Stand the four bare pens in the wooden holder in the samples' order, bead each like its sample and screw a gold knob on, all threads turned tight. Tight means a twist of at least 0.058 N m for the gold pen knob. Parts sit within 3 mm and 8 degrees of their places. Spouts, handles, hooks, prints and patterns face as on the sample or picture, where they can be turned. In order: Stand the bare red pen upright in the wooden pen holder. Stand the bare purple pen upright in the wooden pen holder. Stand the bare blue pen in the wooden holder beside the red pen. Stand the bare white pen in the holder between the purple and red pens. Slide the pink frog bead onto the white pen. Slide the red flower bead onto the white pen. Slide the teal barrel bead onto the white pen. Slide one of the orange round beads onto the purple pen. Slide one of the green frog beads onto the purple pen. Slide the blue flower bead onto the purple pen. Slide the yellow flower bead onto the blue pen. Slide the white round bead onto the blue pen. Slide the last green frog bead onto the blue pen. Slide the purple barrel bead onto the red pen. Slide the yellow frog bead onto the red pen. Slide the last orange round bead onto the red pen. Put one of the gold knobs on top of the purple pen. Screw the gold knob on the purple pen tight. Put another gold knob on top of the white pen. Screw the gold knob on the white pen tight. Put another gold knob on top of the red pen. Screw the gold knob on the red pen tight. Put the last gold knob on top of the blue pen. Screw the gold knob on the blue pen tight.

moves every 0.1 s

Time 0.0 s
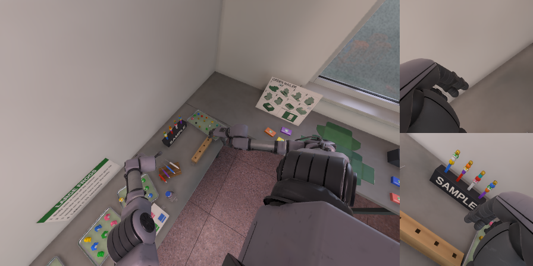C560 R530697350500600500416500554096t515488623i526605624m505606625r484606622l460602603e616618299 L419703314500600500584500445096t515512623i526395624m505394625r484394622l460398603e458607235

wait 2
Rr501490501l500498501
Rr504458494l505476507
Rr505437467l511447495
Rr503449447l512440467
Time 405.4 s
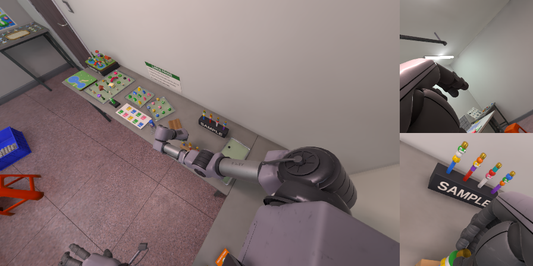C560 R469704355499600501587500550008t515535624i521558625m505558625r488543556l472540551e505631289 L405649216423561520558579481096t515512623i526395624m505394625r484394622l460398603e512648140

R501501499499508499500
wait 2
Rt500508497i500497499m500495498
Rt500503499i500499500m500498499
Rt500499500i500501500m500501500
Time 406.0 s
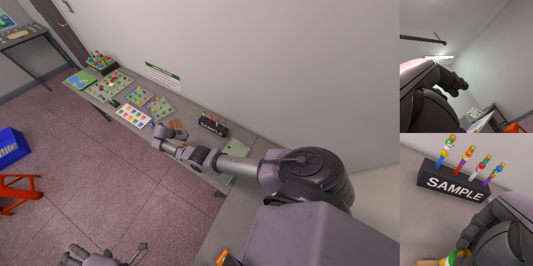C560 R470704355500600500590500544010t515534624i521558625m505559625r488543556l472540551e502628291 L405649216423561520558579481096t515512623i526395624m505394625r484394622l460398603e512648140

hold
Ri500501500m500501500
Rt500499500i500501500m500501500
Rt500497500i500503500m500503500
Rt500495500i500504500m500505500
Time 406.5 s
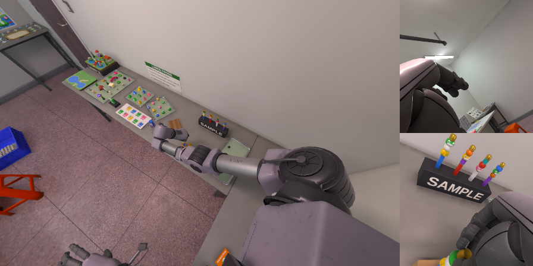C560 R470705355500600500590500544013t515532624i522560625m505561625r488543556l472540551e502628291 L405649216423561520558579481096t515512623i526395624m505394625r484394622l460398603e512648140

Rt500497500i500504500r500499501l500499501
Rt500498500i500503500r500499505l500499504
R500500500500498500500r500499505l501497505
R500500500500483500500r500499505l501498506
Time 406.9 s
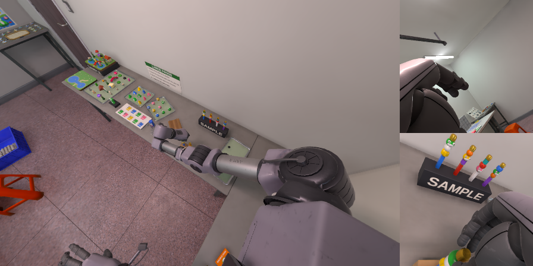C560 R470705355500600500589500545020t515529624i522564625m505565625r488541560l473538554e503628291 L405649216423561520558579481096t515512623i526395624m505394625r484394622l460398603e512648140

R500500499500465500500i500501500r500499505l500499505
R502500498500453500500r500499504
R501499498500447500500r500499503
R500498499500444500500l500500501
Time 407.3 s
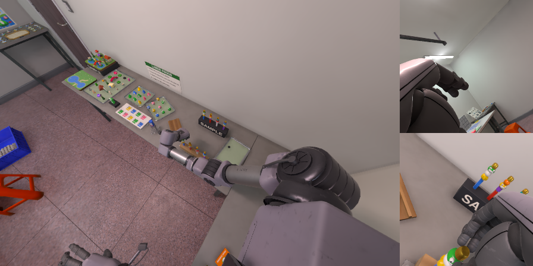C560 R470704354500600499549501587021t515529624i522565625m505565625r489540565l473538559e518643280 L405649216423561520558579481096t515512623i526395624m505394625r484394622l460398603e512648140

R501499499500442501500r500500501
R502499500500443501500
R501498500501443501500
R501498500501442501500
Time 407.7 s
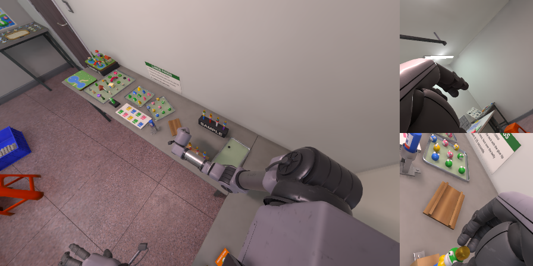C560 R470704354501600499469501595021t515529624i522565625m505565625r489540566l473537559e537651275 L405649216423561520558579481096t515512623i526395624m505394625r484394622l460398603e512648140

R501499500500442501500
R501499501500442501500
R500499501499442501500
R500499501499442501500
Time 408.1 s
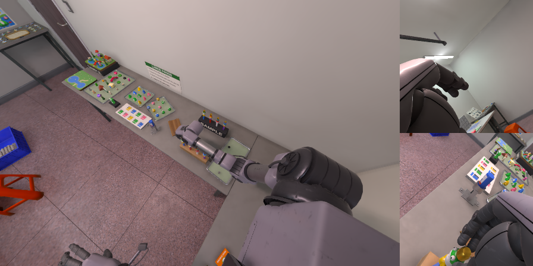C560 R471704354502600501409501541021t515529624i522565625m505565625r489540566l473537560e548649287 L405649216423561520558579481096t515512623i526395624m505394625r484394622l460398603e512648140

R500499501499443501500
R500499501499443501500
R500499501499443501500
R500498501499448501500
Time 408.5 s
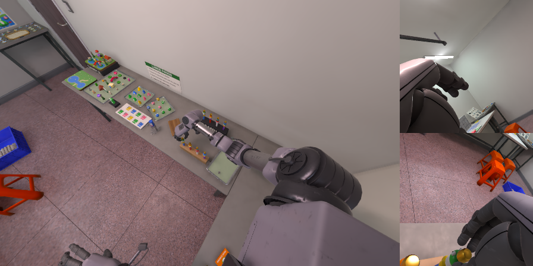C560 R471704354501600502408501462021t515529624i522565625m505565625r489540566l473537560e541640304 L405649216423561520558579481096t515512623i526395624m505394625r484394622l460398603e512648140

R499498500498458500500
R499499499498471500500
R499499499499486500500
hold
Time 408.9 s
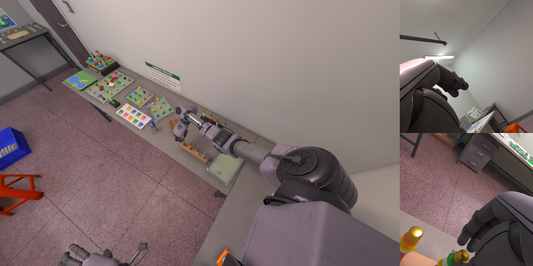C560 R470704354499600501432500426021t515529624i522565625m505565625r489540566l473537560e528631312 L405649216423561520558579481096t515512623i526395624m505394625r484394622l460398603e512648140

hold
Rt500503500i500498500m500497500
Rt500504500i500496500m500495500
Rt500504500m500495500
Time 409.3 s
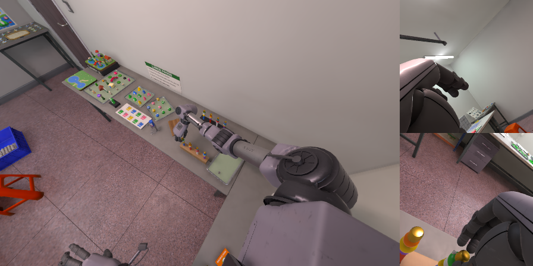C560 R470704354499600500432500426017t515531624i522563625m505563625r489540566l473537560e527631312 L405649216423561520558579481096t515512623i526395624m505394625r484394622l460398603e512648140

Rt500504500i500496500m500495500
Rt500504500i500496500m500495500
Rt500499500i500496500m500499500
Ri500496500
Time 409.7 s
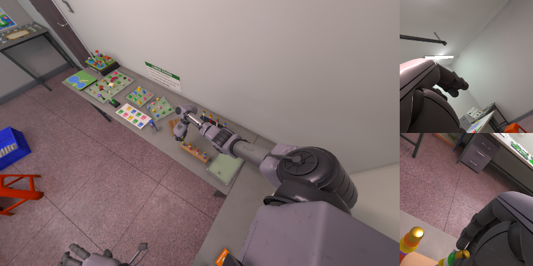C560 R470704354499600500432500426011t515533625i521559625m505559626r489540566l473537560e527631312 L405649216423561520558579481096t515512623i526395624m505394625r484394622l460398603e512648140

Ri500495500
Ri500497500
Rt501507498i500499499m500497498r500500499
Rt501511497i500499498m500495498r500500497l500500497
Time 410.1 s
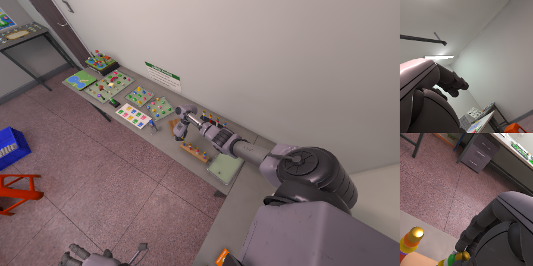C560 R470704354500600500432500426011t515532624i521556625m505559625r489540566l473537560e527631312 L405649216423561520558579481096t515512623i526395624m505394625r484394622l460398603e512648140

Rt501508498i500499499m500497499
R500500500500512499500i500497499m500496499r500500497
R500500500500532499500t500507498i500496499m500495498r500500497l500500498
R502501499500548500500t500509498i500495499l500500498
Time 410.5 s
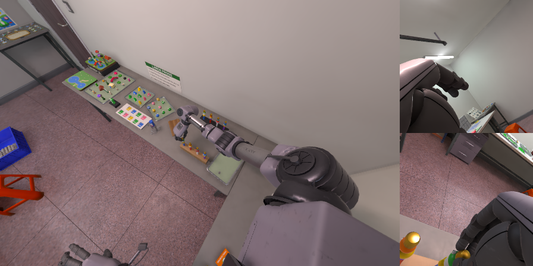C560 R470704354501600500419501441009t515534624i521557625m505558625r489540562l473537556e534636309 L405649216423561520558579481096t515512623i526395624m505394625r484394622l460398603e512648140

R502500498500554501500t501511497i500495498m500494497r500500497l500500498
R500500499500555501500t501512496i500495498l500500498
R498500499501555501500t502513496i500494498m500493497r500501497l500501498
R498500499501555500500l500501498
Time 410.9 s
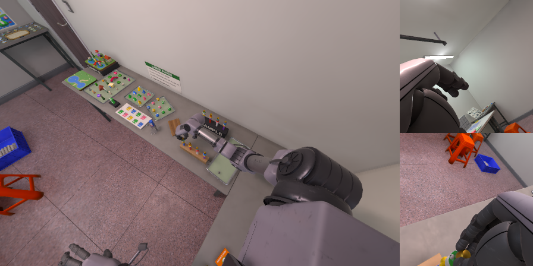C560 R471704354501600500401501514007t515535624i521556625m505558625r489540559l473538554e549647294 L405649216423561520558579481096t515512623i526395624m505394625r484394622l460398603e512648140

R499500499501556500500r500501498l500501498
R499500500501555500500r500501498
R499499500501554500500
R498499500501556500500r500501499l500501499
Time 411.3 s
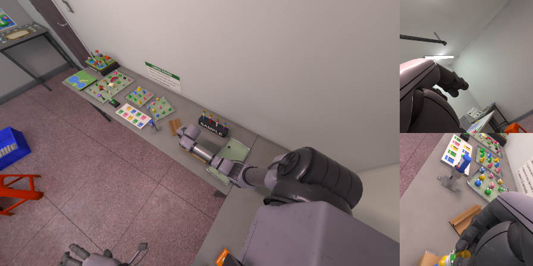C560 R471704354500600498441501581007t515535624i521556625m505558625r488542556l473539552e543651279 L405649216423561520558579481096t515512623i526395624m505394625r484394622l460398603e512648140

R498500500501554499500
R498500501501554499500
R499500501501556499500
R499499500501556498500
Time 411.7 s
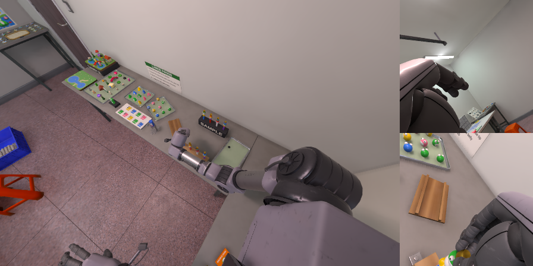C560 R470704354499600499514501599007t515535624i521556625m505558625r488542556l472540551e528648275 L405649216423561520558579481096t515512623i526395624m505394625r484394622l460398603e512648140

R499499500500556498500
R499499501500549499500
R500499501500540499500
R501499500500526498500t500506498i500497499m500496498
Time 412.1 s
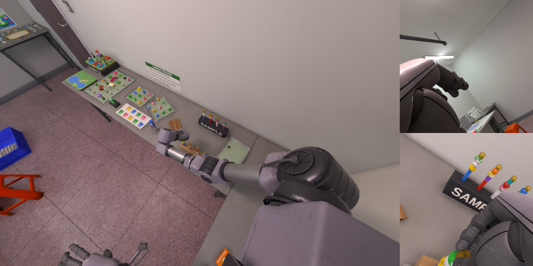C560 R470704354499600500574501567007t515535624i521556625m505558625r488542556l472540551e511638284 L405649216423561520558579481096t515512623i526395624m505394625r484394622l460398603e512648140

R500499500500513499500t499500500i500499500m500499500
R501499500t500499500i500501500m500501500
hold
R500500500t501500500i500501500m500501500
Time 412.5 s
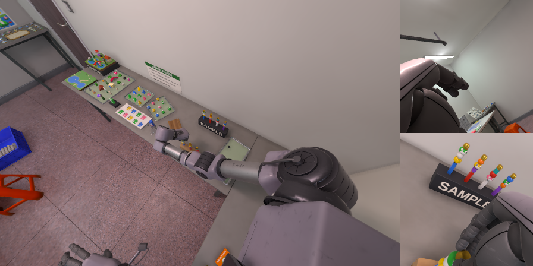C560 R470704354500600500582500558011t515532624i521557625m505559625r488542556l472540551e508635286 L405649216423561520558579481096t515512623i526395624m505394625r484394622l460398603e512648140

Rt500499500i500502500m500501500
Rt500496500i501506500m500505500
Rt500495500i501508500m500506500r500498505l500499504
Rt500497500i501505500m500504500r500497506
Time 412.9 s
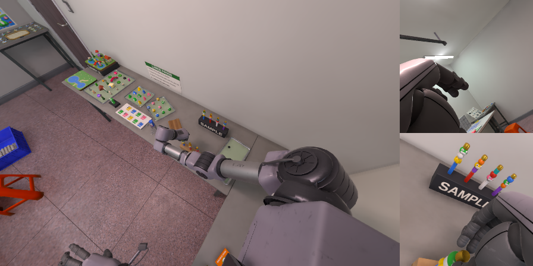C560 R470704354500600500582500558021t515528624i522564625m505565625r488541558l473539553e508635286 L405649216423561520558579481096t515512623i526395624m505394625r484394622l460398603e512648140

Rr500498508l500499505
Rt500501500l500499505
Rr500500504
hold
Rl500500501
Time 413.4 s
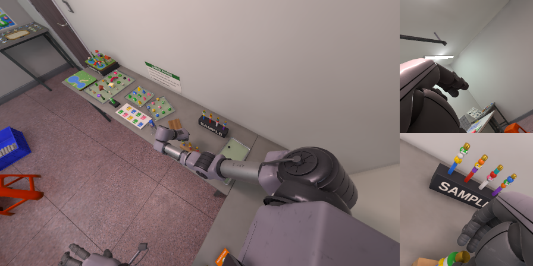C560 R470704354500600500582500558021t515529624i522565625m505565625r489540566l473538559e508635286 L405649216423561520558579481096t515512623i526395624m505394625r484394622l460398603e512648140

hold
R499500500500488500500
R499500499500468500500
R500501497500452499500
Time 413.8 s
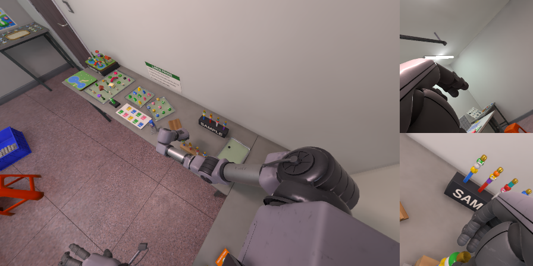C560 R470704354500600499562501579021t515529624i522565625m505565625r489540566l473538559e513639283 L405649216423561520558579481096t515512623i526395624m505394625r484394622l460398603e512648140

R501501497501446500500
R500500499501445501500
R501499499500445501500
R501499499500446500500
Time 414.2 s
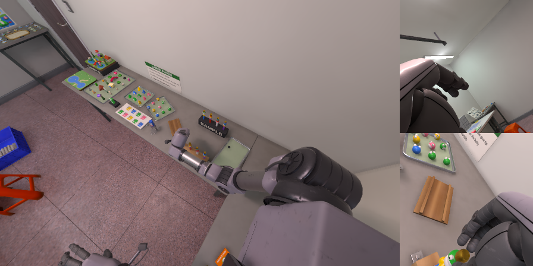C560 R470704353501600499488501599021t515529624i522565625m505565625r489540566l473538559e531649274 L405649216423561520558579481096t515512623i526395624m505394625r484394622l460398603e512648140

R501499499501446501500
R501499500500445501500
R502499500500446501500
R500499501500445501500
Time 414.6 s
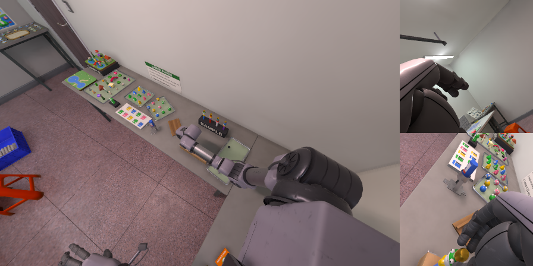C560 R471704353501600501421500562021t515529624i522565625m505565625r489540566l473538559e546651280 L405649216423561520558579481096t515512623i526395624m505394625r484394622l460398603e512648140

R500500500499446501500
R500499501499445501500
R500499501499444501500
R500498501499444501500
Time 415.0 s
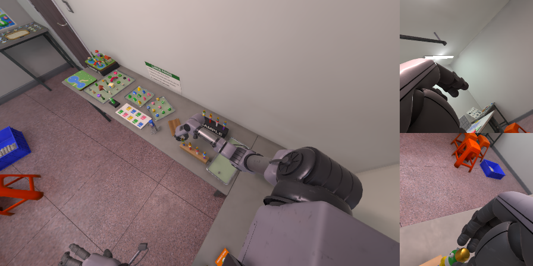C560 R471704353501600501401501488021t515529624i522565625m505565625r489540566l473538559e548646296 L405649216423561520558579481096t515512623i526395624m505394625r484394622l460398603e512648140

R500498501499446500500
R500498501499451500500
R499498501498459500500
R499499499498473500500
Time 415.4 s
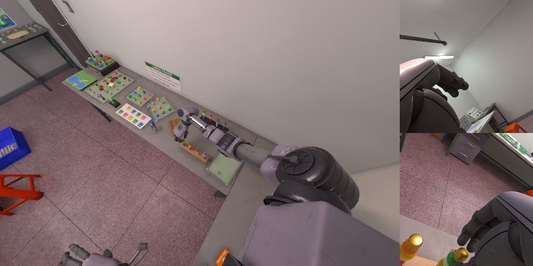C560 R471704353499600501428500431021t515529624i522565625m505565625r489540566l473538559e533635309 L405649216423561520558579481096t515512623i526395624m505394625r484394622l460398603e512648140

R500499499
hold
R501500500500500500500
Rt500503500i500497500m500496500
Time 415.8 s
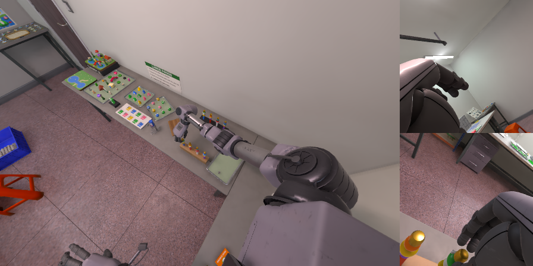C560 R471703353499600500432500427021t515529624i522565625m505565625r489540566l473538559e529632311 L405649216423561520558579481096t515512623i526395624m505394625r484394622l460398603e512648140

Rt500505500i500495500m500495500
Rm500495500
Rt500504500i500495500m500495500
Rt500504500i500495500m500495500
